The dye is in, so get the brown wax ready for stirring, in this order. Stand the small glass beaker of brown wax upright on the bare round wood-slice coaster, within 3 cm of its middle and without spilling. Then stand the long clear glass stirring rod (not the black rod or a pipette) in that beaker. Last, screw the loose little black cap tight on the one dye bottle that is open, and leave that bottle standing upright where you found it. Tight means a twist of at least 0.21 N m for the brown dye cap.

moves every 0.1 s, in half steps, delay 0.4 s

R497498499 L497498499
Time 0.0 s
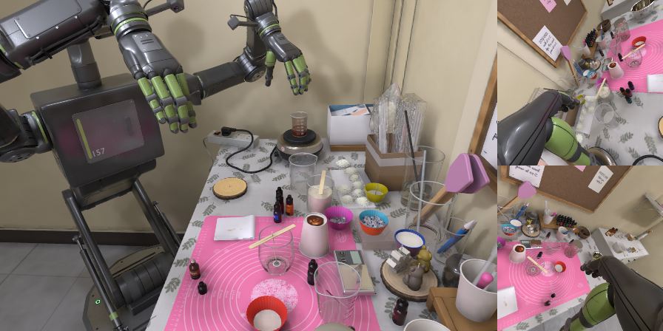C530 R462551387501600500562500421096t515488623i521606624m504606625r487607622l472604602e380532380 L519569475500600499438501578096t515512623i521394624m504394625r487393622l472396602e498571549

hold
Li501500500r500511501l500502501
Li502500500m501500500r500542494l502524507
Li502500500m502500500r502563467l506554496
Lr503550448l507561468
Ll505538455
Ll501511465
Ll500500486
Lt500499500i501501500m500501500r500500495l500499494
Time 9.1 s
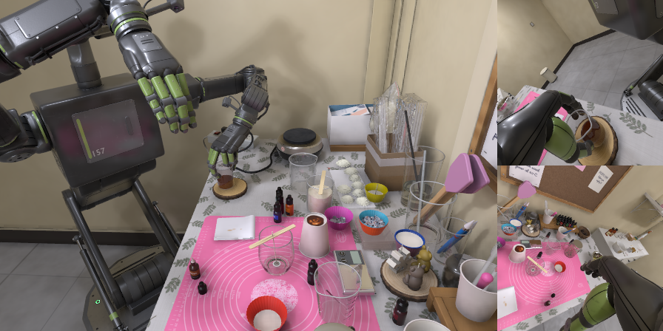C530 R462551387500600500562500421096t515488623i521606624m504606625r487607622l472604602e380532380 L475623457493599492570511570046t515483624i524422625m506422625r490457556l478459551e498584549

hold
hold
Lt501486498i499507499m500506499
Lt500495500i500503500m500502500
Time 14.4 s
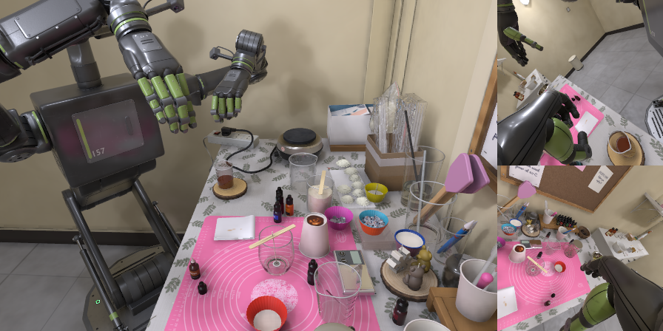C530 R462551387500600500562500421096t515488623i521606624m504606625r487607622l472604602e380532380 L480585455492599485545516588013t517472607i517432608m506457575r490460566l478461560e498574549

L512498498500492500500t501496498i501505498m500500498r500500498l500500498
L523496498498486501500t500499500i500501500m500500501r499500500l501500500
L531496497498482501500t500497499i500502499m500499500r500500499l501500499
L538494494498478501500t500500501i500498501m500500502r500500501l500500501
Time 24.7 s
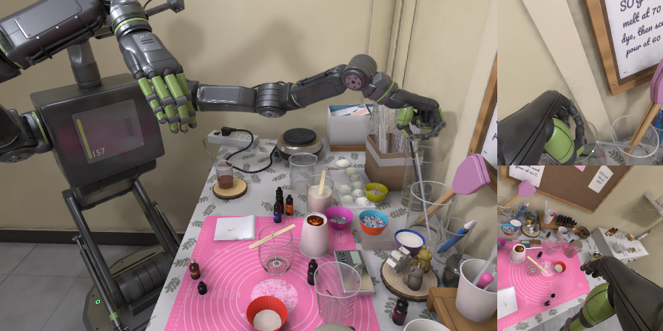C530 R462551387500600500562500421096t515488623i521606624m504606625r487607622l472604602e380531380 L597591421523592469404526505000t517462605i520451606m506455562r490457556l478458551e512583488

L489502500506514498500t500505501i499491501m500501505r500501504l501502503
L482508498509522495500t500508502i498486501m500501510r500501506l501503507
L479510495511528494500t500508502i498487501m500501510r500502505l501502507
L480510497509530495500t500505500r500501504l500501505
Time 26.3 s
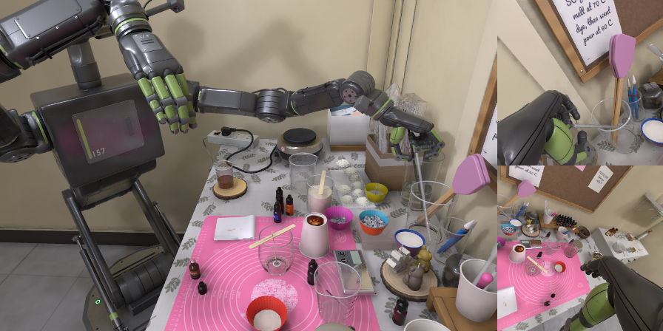C530 R462551387500600500562500421096t515488623i521606624m504606625r487607622l472604602e380532380 L592601416519594472411529535011t517471607i517434608m506457574r490460566l478461560e512589491

Lt500496500i501505500
L497496499t500496500
Li501505500
Lt500498500i500505500
Li500505500
Lt500498500i500505500
Lt500497500i501505500
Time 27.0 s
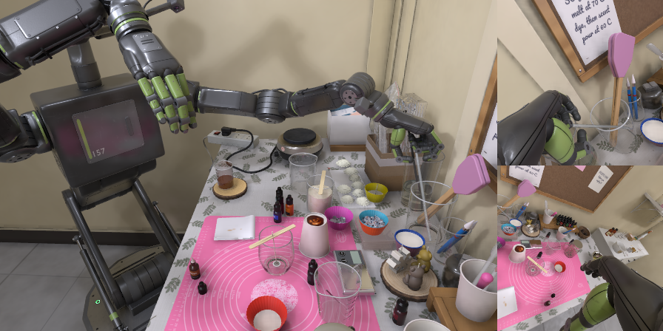C530 R462551387500600500562500421096t515488623i521606624m504606625r487607622l472604602e380531380 L592602416519594472411529535006t518468607i518438608m506457574r490460566l478461560e511589491

Lt500497500i501505500
Lt500499499
Lt500499498i500502498m500500499l501500499
L496494501t501496497i501505496m500500497r500500497l501500497
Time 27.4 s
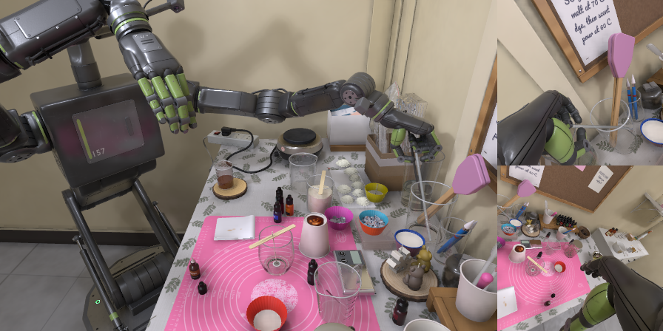C530 R462551387500600500562500421096t515488623i521606624m504606625r487607622l472604602e380531380 L592602415520594472411529535000t517466607i518443608m506457574r490460566l478461560e511589490

L497480510t501493496i501507495
L496462517i501506496m500500497r500500497l501500497
L492442514t501492497i501507497m500500497r500500497l500500498
L491428505m500500497l500500498
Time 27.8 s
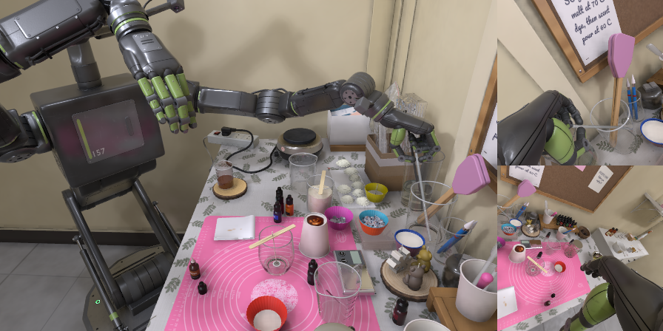C530 R462551387500600500562500421096t515488623i521606624m504606625r487607622l472604602e380531380 L592602415520594472411529535000t517465607i519447609m506457574r490460566l479461560e511589490

L490420495502502499500m500500497r500500497l500500498
L487416488i502507496m500500497r500500497l500499498
L488412485
L486414486i501507495m500500497r500499498l500499498
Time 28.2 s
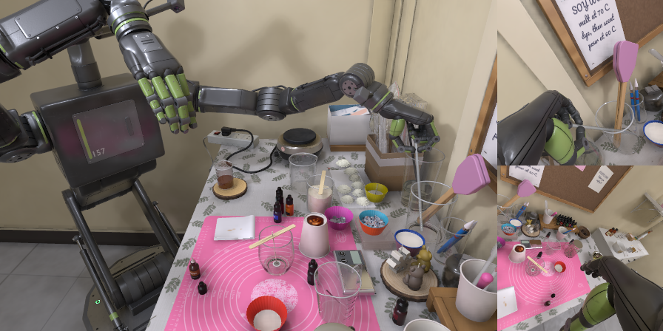C530 R462551387500600500562500421096t515488623i521606624m504606625r487607622l472604602e380531380 L592595418520594472411529535000t518464606i519448607m506457570r490460562l479461556e512587491

L472420494502504499500
L455430504503512501500t501495498i499505497m500499497r499499498l500499498
L431456520503522503500e509498541
L410482534506532504500r499499499
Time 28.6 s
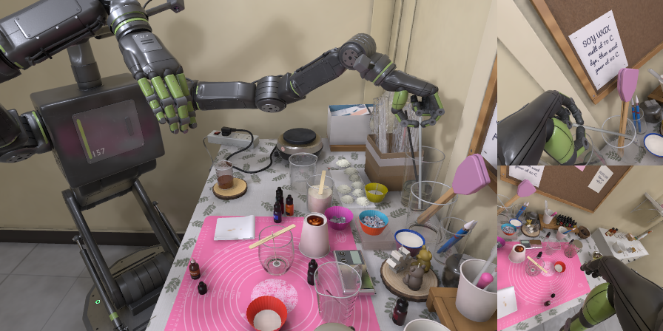C530 R462551387500600500562500421096t515488623i521606624m504606625r487607622l472604602e380531380 L590578416519594473411529536000t517463606i521448608m507457566r491460559l479460554e511576485

L400496542508536503500t501495497r500498499
L398496541508536505500t501494497i501506496m500499500
L397496539508536505500t502493496
L396496537507538506500i502507495
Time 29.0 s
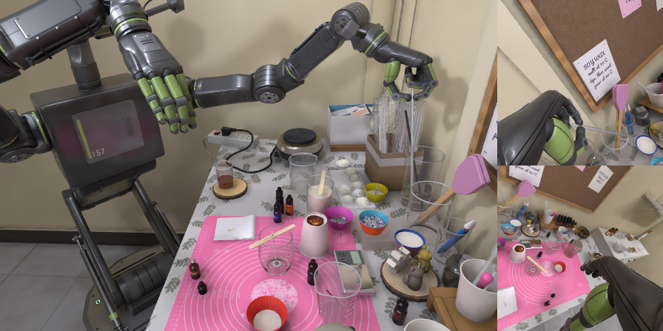C530 R462551387500600500562500421096t515488623i521606624m504606625r487607622l472604602e380531380 L580564416516595472415527544000t517464606i519448608m507456563r490459557l478459552e511570486

L397496539507538508500
L397496539509536507500
L395496540509536507500
L397496539507538506500
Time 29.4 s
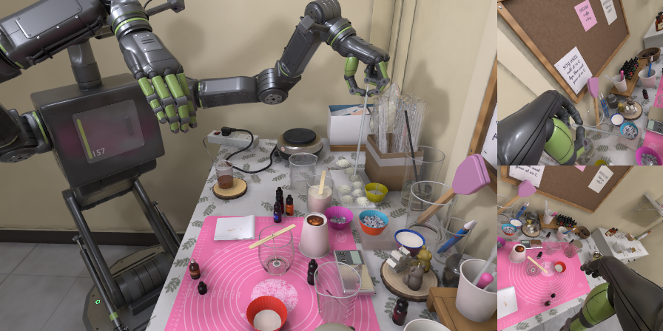C530 R462551387500600500562500421096t515488623i521606624m504606625r487607622l472604602e380532380 L559563425507597475428522566000t517464606i519448608m507455563r490457556l478458551e513576500

L397498539507538506500
L398500536509536507500e497500527
L408502533509532507500e497496527
L416502532507530506500e498494533
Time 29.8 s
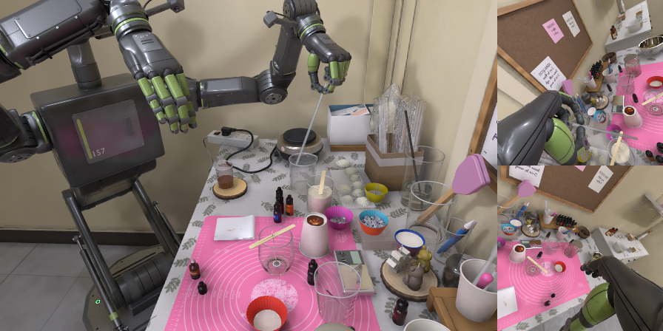C530 R462551387500600500562500421096t515488623i521606624m504606625r487607622l472604602e380532380 L537563433497598480448516584000t518464606i522448608m507455563r490457556l478458551e513579508

L423506527504528505500e494496530
L426508526506526504500
L426510526507526506500
L426510526507526506500
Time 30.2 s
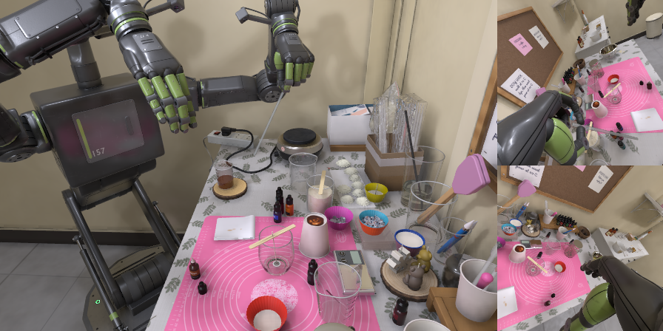C530 R462551387500600500562500421096t515488623i521606624m504606625r487607622l472604602e380531380 L516563441490599487471510595000t518464606i522448608m507455563r490457556l478458551e512579514

L427510528506526504500
L427510528506526504500
L426510526504524505500
L430510524504524505500t502493496i498508495
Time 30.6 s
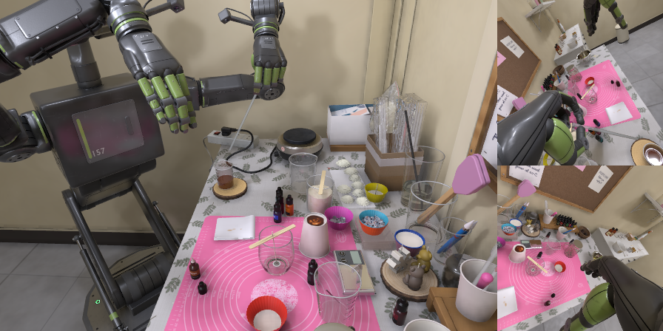C530 R462551387500600500562500421096t515488623i521606624m504606625r487607622l472604602e380532380 L501565447485599493490505599000t518464606i522448608m507455563r490457556l478458551e511579519

L439508521504522505500
L453506516503516503500
L472504511503508501500t503493497i497506496
Lt502496498i496503497
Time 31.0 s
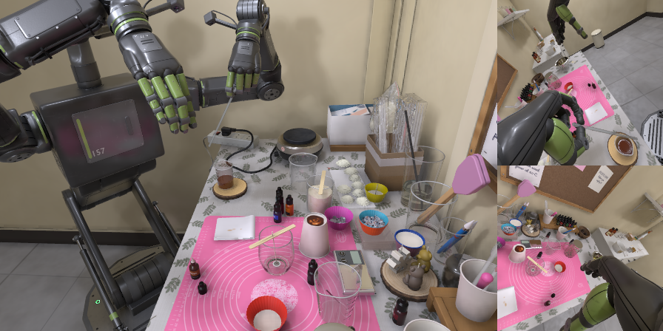C530 R462551387500600500562500421096t515488623i521606624m504606625r487607622l472604602e380532380 L485568453482598500508502600000t518464606i522448608m507455563r490457556l478458551e511580521

Lt501497499i497503498m500501501r500500501
L497496499501502502500i499503499l500500501
Li500502499
L497498499500500500500m500500501r500500501
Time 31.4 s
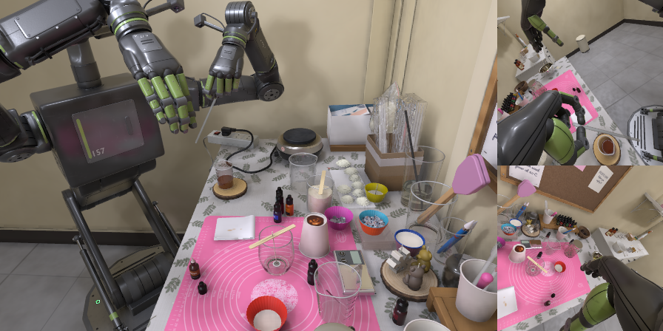C530 R462551387500600500562500421096t515488623i521606624m504606625r487607622l472604602e380532380 L476570457481598504520500598000t518464606i523448608m507455563r490457556l478458551e511581521

L501500497
L516504492
L534508483
L545510477
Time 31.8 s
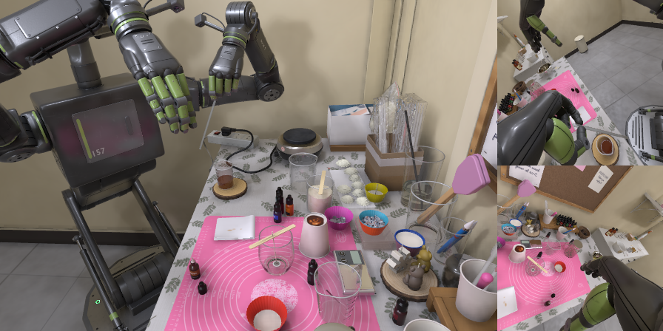C530 R462551387500600500562500421096t515488623i521606624m504606625r487607622l472604602e380532380 L475570457480598505521500598000t519464606i519447608m507456564r490457557l478458552e511581521

L548512475
L548514475
L543518477
L528528485
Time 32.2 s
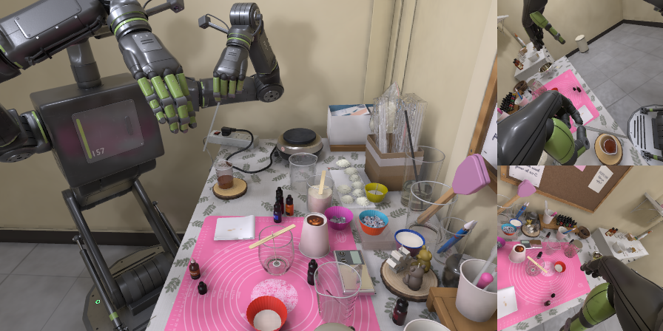C530 R462551387500600500562500421096t515488623i521606624m504606625r487607622l472604602e380532380 L479571455480598505521500598000t519464606i519447608m507455564r490457557l478458552e511582521

L512538493
L500544500
L493546503t500497499i501504498m500500501
L488544502e487502544
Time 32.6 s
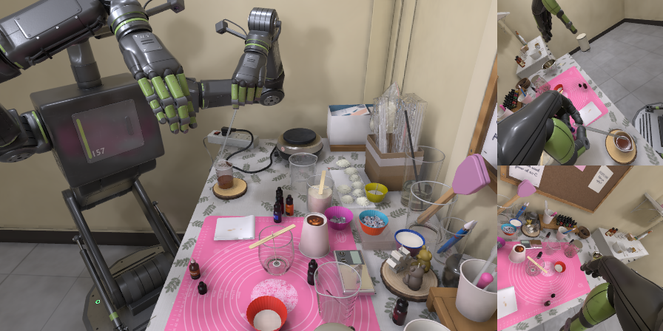C530 R462551387500600500562500421096t515488623i521606624m504606625r487607622l472604602e380532380 L490575450479598505521499598000t519464606i519447608m507455564r490457558l478458552e511584519

L486540503e487500539
L487538505e486500542
L487536505e486500537
L489526504
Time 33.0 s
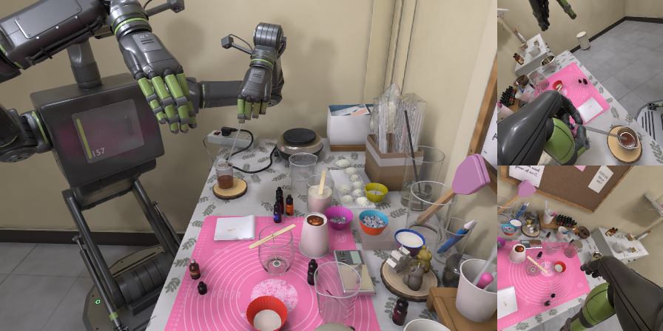C530 R462551387500600500562500421096t515488623i521606624m504606625r487607622l472604602e380531380 L492584449480598505521499598000t519464606i519447608m507456565r490457558l478458552e509588525

L493516503
hold
hold
hold
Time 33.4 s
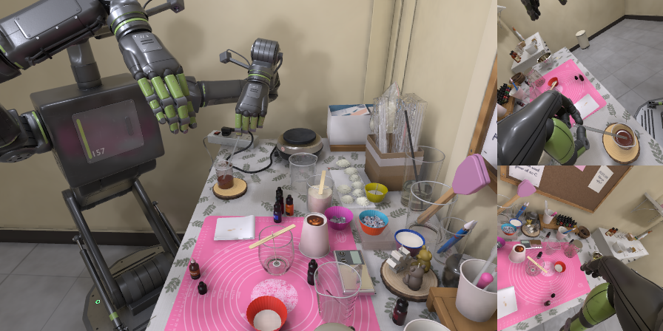C530 R462551387500600500562500421096t515488623i521606624m504606625r487607622l472604602e380532380 L490593450480598505521499598000t518464606i519447608m507456565r490457558l478458552e507588533

Rm500499500
Ri498500500m500485500r500492501l500499501
Ri496500500m500453485r500462496l502480507
Ri495500500m501445465r502437471l505448498
